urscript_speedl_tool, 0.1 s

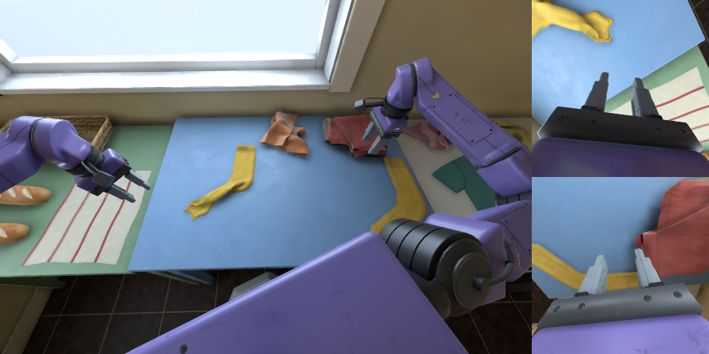R 333 470 426, -1 100 -1, -6 1 100, 46. L -348 471 257, 26 96 1, -70 20 -68, 39. Base. Head -24 57. Camera 1434, 0 84 54, 100 0 0

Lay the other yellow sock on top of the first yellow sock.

speedl(in_tool([-0.219, 0.018, 0.052, 0.03, 0.00, -0.01]), a=5) # right
rq_move(130) # right
speedl(in_tool([0.000, 0.000, 0.000, 0.00, 0.00, 0.00]), a=5) # left
rq_move(150) # left
set_base([0.000, 0.000, 0.00])
set_head([0.00, 0.00])
